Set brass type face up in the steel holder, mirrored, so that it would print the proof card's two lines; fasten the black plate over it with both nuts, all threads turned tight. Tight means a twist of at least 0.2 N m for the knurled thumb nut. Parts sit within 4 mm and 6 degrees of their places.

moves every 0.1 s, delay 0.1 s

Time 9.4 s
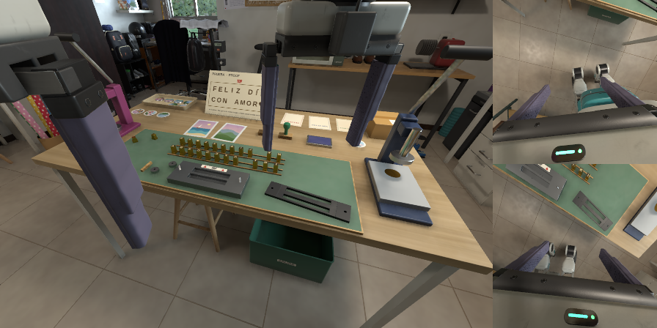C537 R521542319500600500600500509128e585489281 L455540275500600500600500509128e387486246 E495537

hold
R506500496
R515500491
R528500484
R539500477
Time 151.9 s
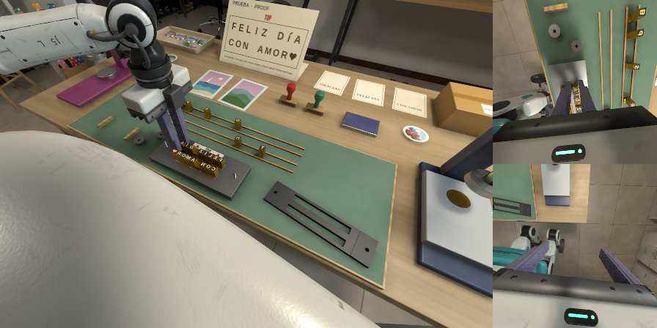C553 R599544226500600500582500443128e611511161 L459598337500600500547500588019e389539313 E535553

L527487483500501500540
L538493477500502500540e528489526
L544498474500502500540e534486530
L546500472500502500527e541486531
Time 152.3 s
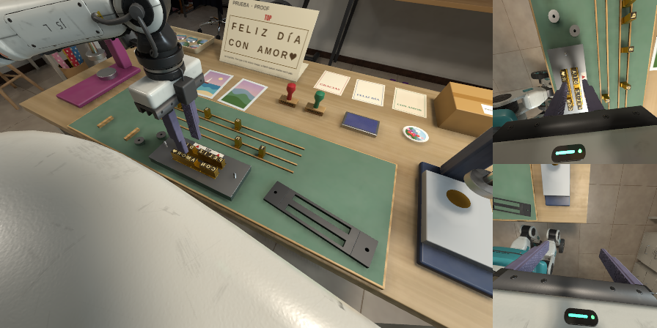C553 R599544226500600500582500443128e611511161 L470594331500600500548500588049e396537320 E535553

L546500471499503500500
L546500472499503499500
L546501472499503499500
L546500471500504499500e558488517
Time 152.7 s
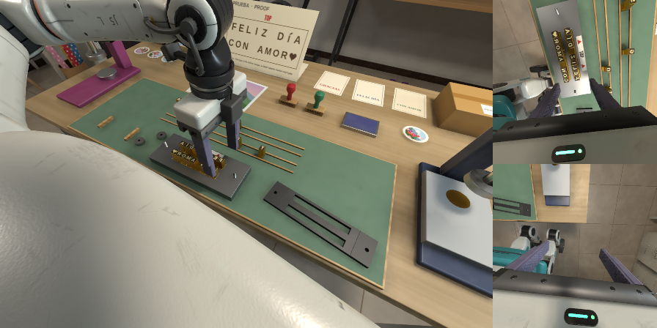C553 R599544226500600500582500443128e611511161 L492594317499600500552500585076e423531336 E535553

L547500471500504499500
L546500472500503499500
L546500472499503499500
L546500472499503499500
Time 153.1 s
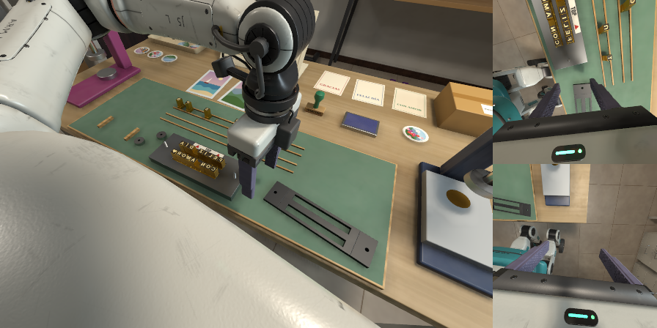C553 R599544226500600500582500443128e611511161 L512594305499600501556500583076e450526340 E535553

L545500473500502499500
L541501476500502499500e548495490
L535503480
L524506486500501499500
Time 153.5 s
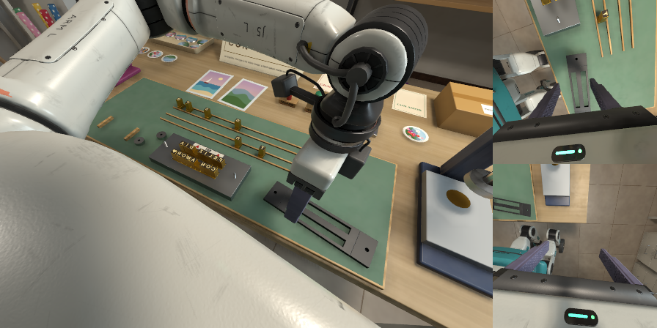C553 R599544226500600500582500443128e611511161 L529594294499600500559501581076e468525337 E535553

L514508492500501499500
L506506497
hold
hold
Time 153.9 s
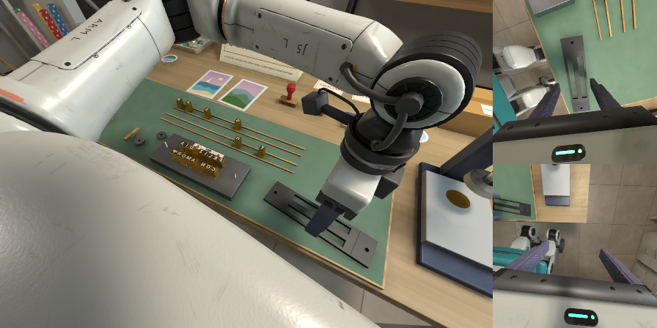C553 R599544226500600500582500443128e611511161 L536597290499600500560500580076e476526334 E535553

hold
L502507502
L503514504
L502520504
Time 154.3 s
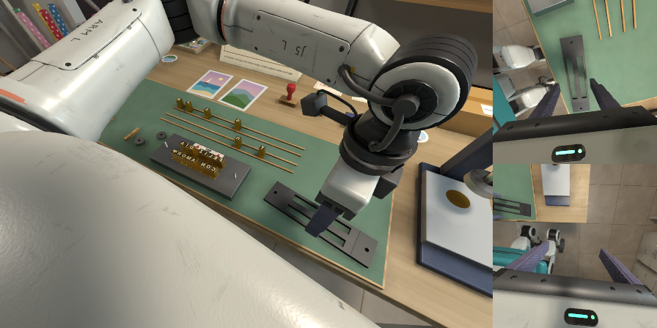C553 R599544226500600500582500443128e611511161 L537599291500600500560500580076e476528335 E535553

L501522502
L500519501
L500513500
L499507500
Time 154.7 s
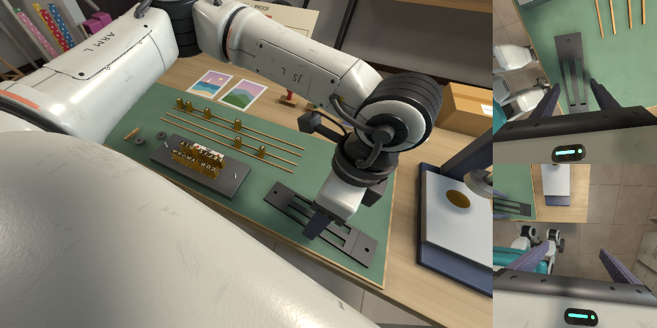C553 R599544226500600500582500443128e611511161 L537607292500600500560500580076e477532335 E535553

hold
L500500500
L501500500500500500460
L500500500500500500460
L500500500500500500460
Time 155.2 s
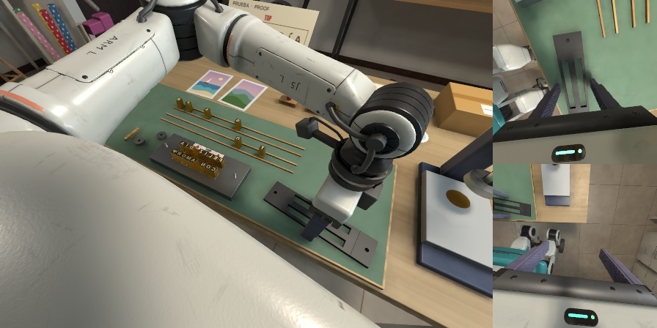C553 R599544226500600500582500443128e611511161 L537608292500600500560500580076e477533335 E535553

hold
L500499500500500500460
L500499499500500500490
L500498500500500500490
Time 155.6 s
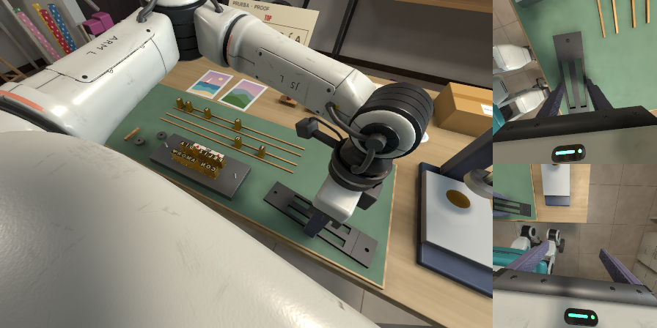C553 R599544226500600500582500443128e611511161 L537608292500600500560500580058e477533335 E535553

L500491500500500500490
L500481500
L500471500
L498465501
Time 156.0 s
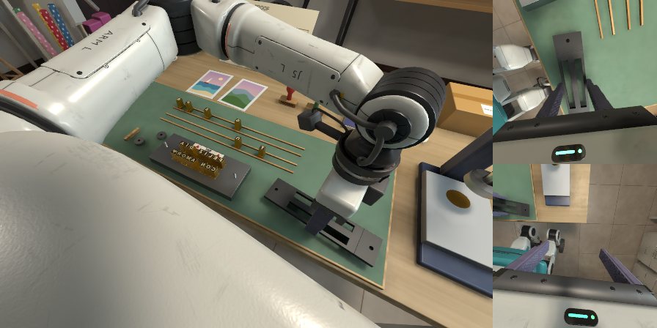C553 R599544226500600500582500443128e611511161 L537601291500600500560500580058e476529335 E535553

L489468506
L478476512500499500500
L467486518500498500500
L461494521500497500500e454498509
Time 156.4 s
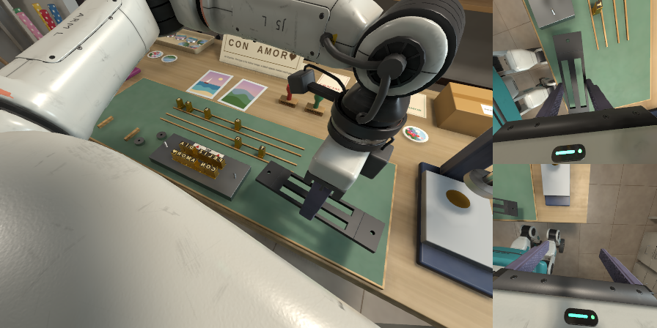C553 R598544226500600500582500443128e611511161 L531591295501600500559499581058e470524336 E535553

L458499522500497501500e451500507
L457500523500497501500e449504504
L457500523500497501500e447506501
L457500523500496501500e448506496
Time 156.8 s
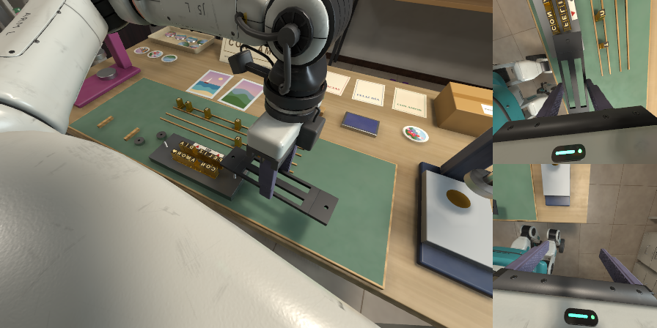C553 R598544226500600500582500443128e611511161 L510590306501600500555500584058e442526339 E535553

L458499523500496501500
L458499523500497501500
L457500522500497501500
L457500522500497501500
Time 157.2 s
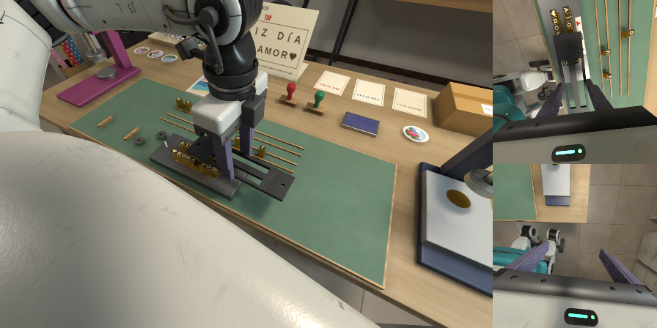C553 R599544226500600500582500443128e611511161 L493590315501600500551500586058e424529336 E535553

L459500522500497500500
L461502522
L468507518501498501500
L476512512
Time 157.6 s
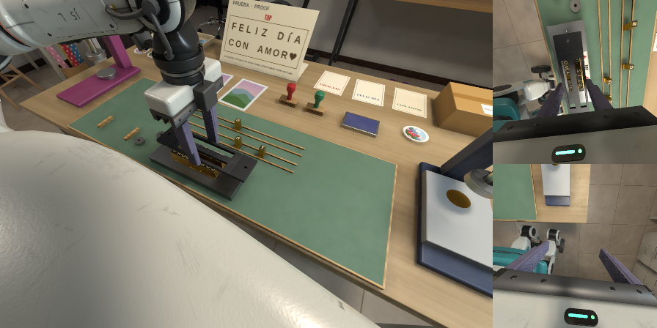C553 R599544226500600500582500443128e611511161 L476591324501600500548500588058e403534325 E535553

L488512506500499501500
L497510502
hold
hold
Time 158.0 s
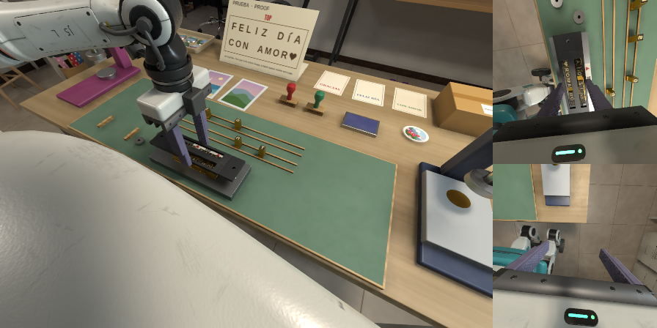C553 R599544226500600500582500443128e611511161 L471596327500600500547500588058e397537321 E535553

L500499500
L500500500
hold
L500501499
L500503499
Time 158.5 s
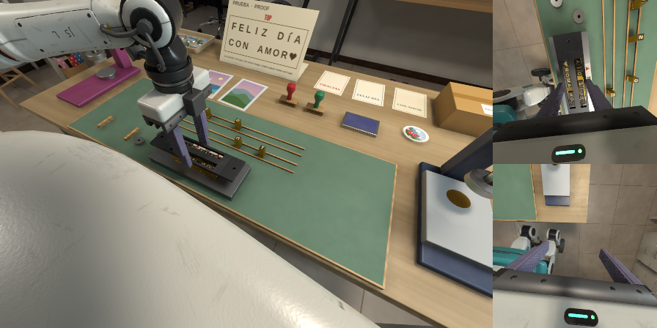C553 R599544226500600500582500443128e611511161 L471596327500600500547500588058e397537321 E535553

L499503499499500500500
L499503500
L501502501
L502501502
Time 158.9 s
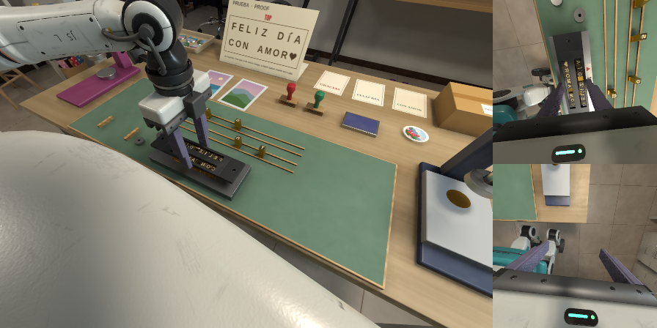C553 R599544226500600500582500443128e611511161 L471597327500600499547501588058e397537321 E535553

L500501501
L499501499
L499502499
L500504500
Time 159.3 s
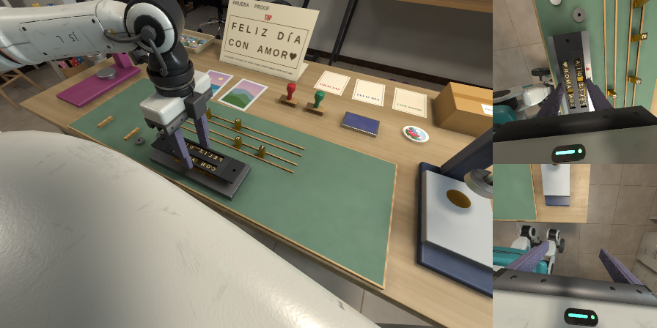C553 R599544226500600500582500443128e611511161 L471598327500600499547501588058e397538321 E535553

L500506500
L500508500
L500509500
L500507500
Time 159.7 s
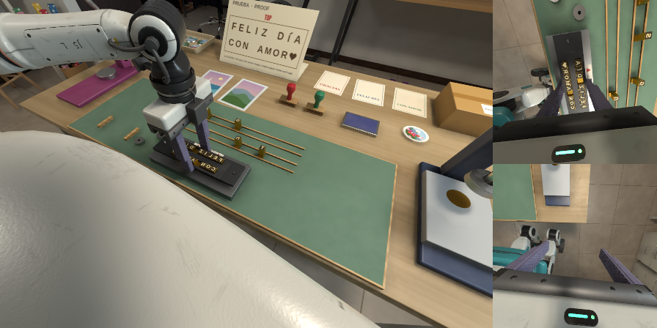C553 R599544226500600500582500443128e611511161 L471601327500600499547501588058e396538321 E535553

L500504500
hold
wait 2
L500500499500500500511
hold
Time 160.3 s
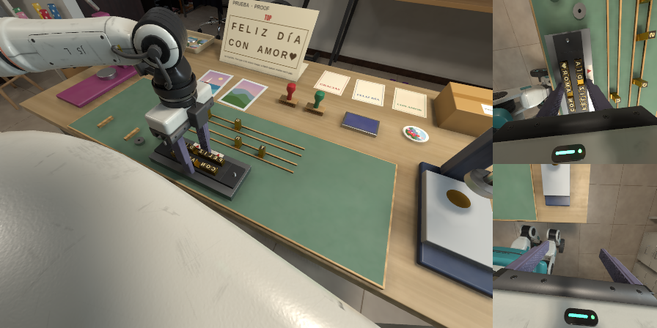C553 R599544226500600500582500443128e611511161 L471603327500600499547501588058e396539321 E535553

hold
hold
hold
hold
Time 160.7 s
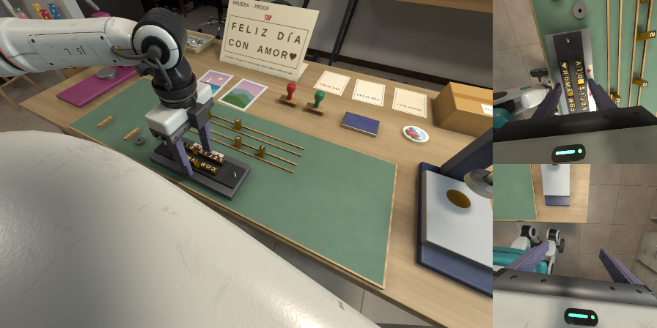C553 R599544226500600500582500443128e611511161 L471603326500600499547501588069e396539321 E535553

L500497501
L500493501
L500488500
L500483500
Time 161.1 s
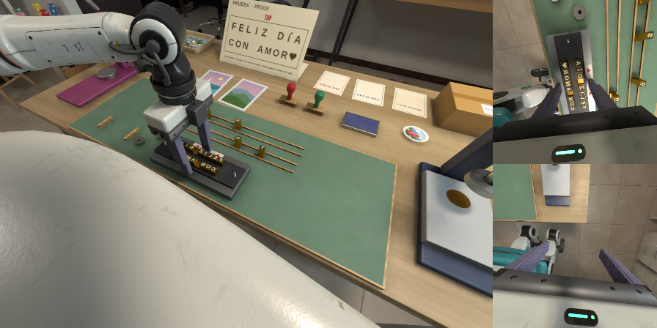C553 R599544226500600500582500443128e611511161 L471600327500600499547501588069e396538321 E535553

L496482503500491500476
L490486509500475500500
L485491513500463500500
L484496514500459500500
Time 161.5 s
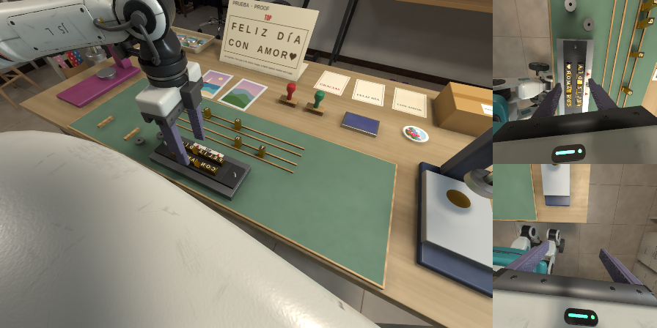C553 R598544226500600500582500443128e611511161 L468594329500600499524501597069e395538319 E535553

L486499513500459500500
L487500512500459501500
L487500511500459501500
L487500510501458500500
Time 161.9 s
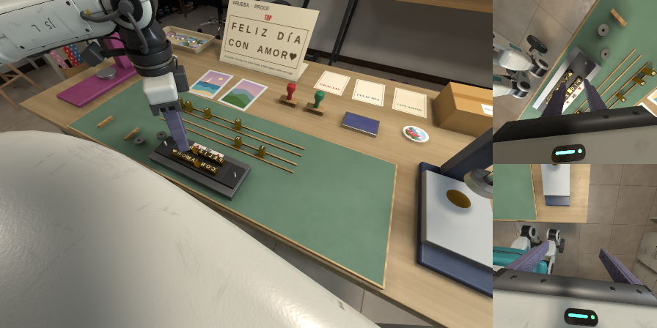C553 R599544226500600500582500443128e611511161 L462594335500600499462501592045e391539315 E535553

L488500510501458500500
L488500510500459501500
L488500510500459501500
L489500510500459500500
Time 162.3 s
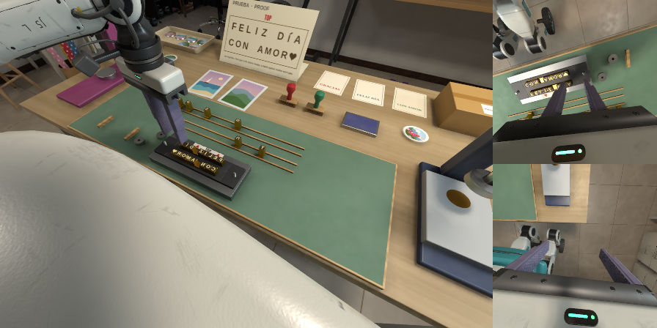C553 R599544226500600500582500443128e611511161 L456594339500600500414500552045e388539312 E535553

L489500510500459500500
L488500511500458500500
L488500511500458501500
L487500511500459501500
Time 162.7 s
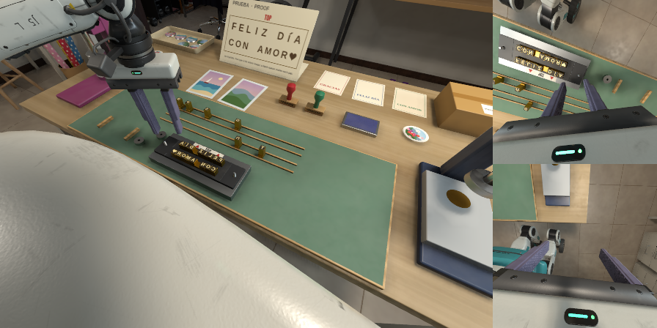C553 R599544226500600500582500443128e611511161 L451594344501600500400501491045e386539309 E535553

L486500511501459501500
Re500500499 L486501512501459500500e496504495
L486503513500460500500
L485506513500462500500
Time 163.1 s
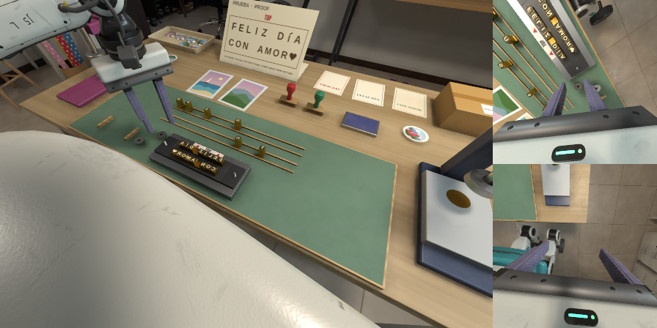C553 R599544226500600500582500443128e611511161 L445594349500600500430500429045e384540307 E535553

L487511509500472501500
L494513505500487500500
L499511501500497500500
L500508500
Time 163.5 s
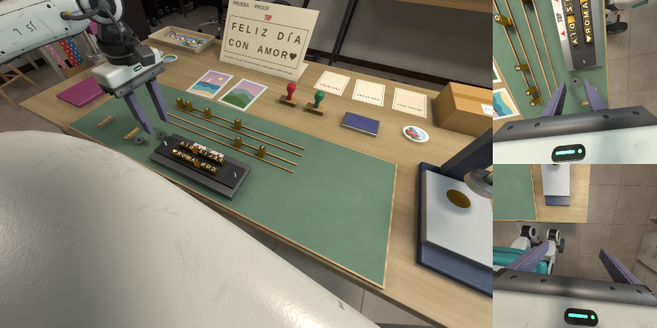C553 R599544226500600500582500443128e611511161 L441599352500600500451500413045e383541305 E535553

L501505500
hold
hold
hold
L499508499
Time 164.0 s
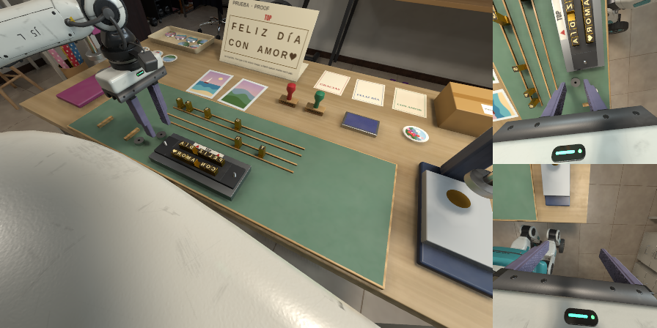C553 R599544226500600500582500443128e611511161 L441600352500600500450500413045e383541305 E535553

L499516499
L499518499
L499514500500500500460
L499508500500500500460
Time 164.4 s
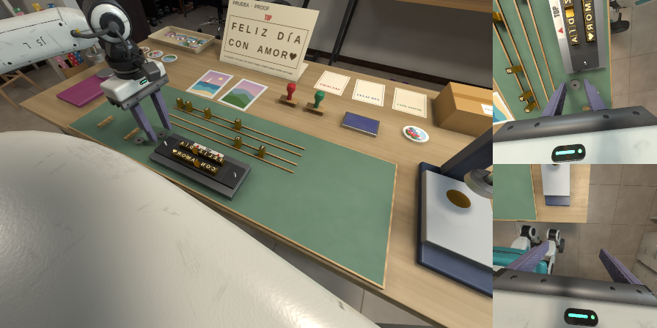C553 R599544226500600500582500443128e611511161 L441606352500600500450500413045e383541304 E535553

L500502500500500500460
L500500500
L500500500500500500466
hold
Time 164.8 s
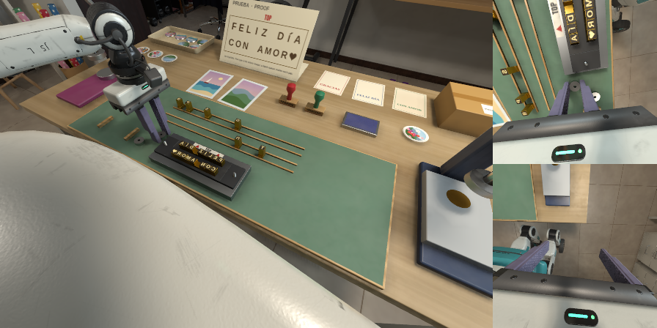C553 R599544226500600500582500443128e611511161 L441608352500600500450500413026e383541304 E535553

L500499500
L500493500
L500484500
L500476500
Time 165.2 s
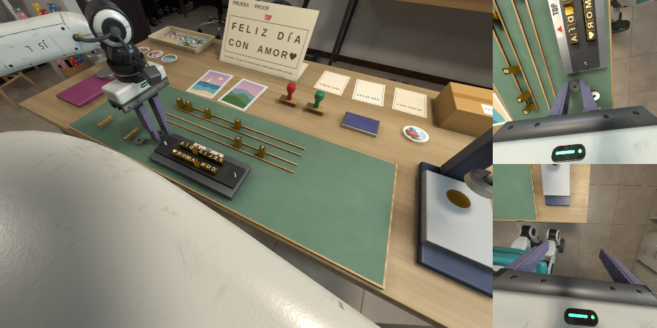C553 R599544226500600500582500443128e611511161 L441606352500600500450500413026e383541304 E535553

L501470499500498500500
L504471494500489500500
L508475487500480500500
L513485478500472500500
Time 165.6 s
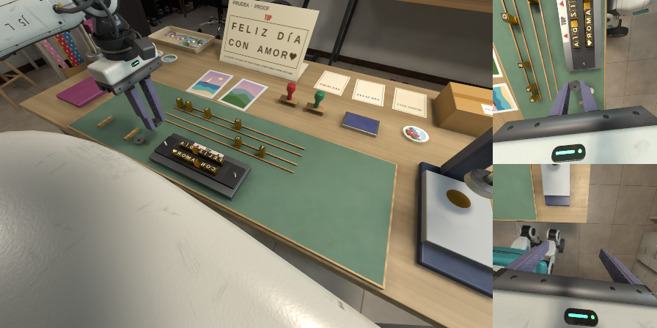C553 R599544226500600500582500443128e611511161 L443592349500600500465500406026e383540305 E535553

L515496473499468500500
L513506476499472500500
L510512484499480500500
L505513492499490500500
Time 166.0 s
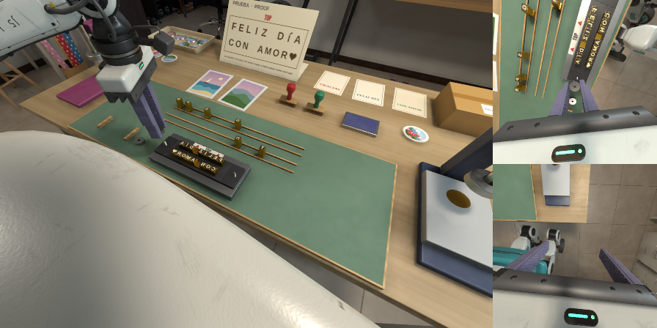C553 R599544226500600500582500443128e611511161 L448593340500600500501500400026e383540305 E535553

L502510497
L500506499500499500500
hold
hold
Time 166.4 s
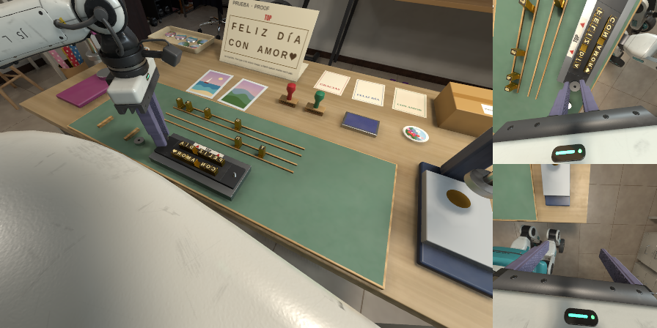C553 R599544226500600500582500443128e611511161 L449597338499600500507500400026e383540304 E535553

hold
L500501501
L500503501
L500504500
L500504500
L500505500
